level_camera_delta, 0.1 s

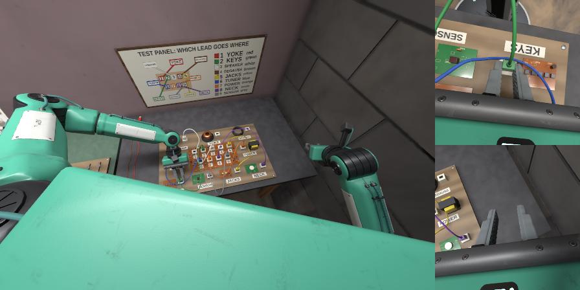R 386 498 306, 14 71 69, 99 -10 -10, 30. L -183 689 241, 12 79 -60, -98 -1 -20, 17. Base. Camera 737, 0 85 53, 100 0 0

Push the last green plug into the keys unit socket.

R500500500 L500500500500500500513 B500500500
